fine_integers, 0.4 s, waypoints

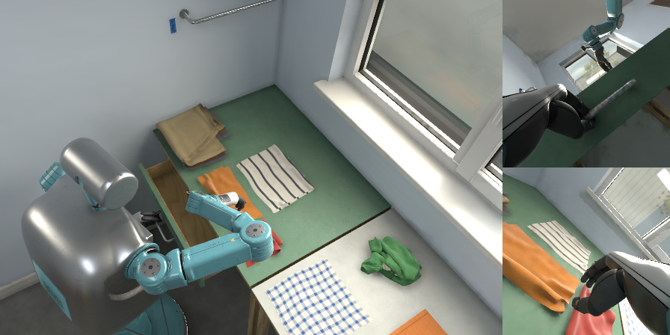R 497 -149 902, 19 -6 -98, 93 -30 20, 32, tips 15 23 124, 21 70 125, 4 70 125. L 337 140 695, 79 -47 -39, -34 20 -92, 0, tips 15 -43 122, 21 -51 125, 5 -46 122. Base. Camera -113 -735 2218, 48 40 -78, 67 -74 3
49736,-14865,90205,24014,17560,1775,3186,1534,2324,12412,2088,7016,12511,418,7005,12541,33690,13965,69469,-11124,19493,-12945,0,1523,-4332,12238,2127,-5087,12471,485,-4559,12202,0,0,0

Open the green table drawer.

49734,-14888,90233,24008,17556,1777,3206,1540,2327,12397,2085,7021,12508,421,7023,12547,29135,15420,69574,-11102,19505,-12903,62,1820,-6637,11151,1935,-3371,11664,515,-4339,12068,58,-18,0
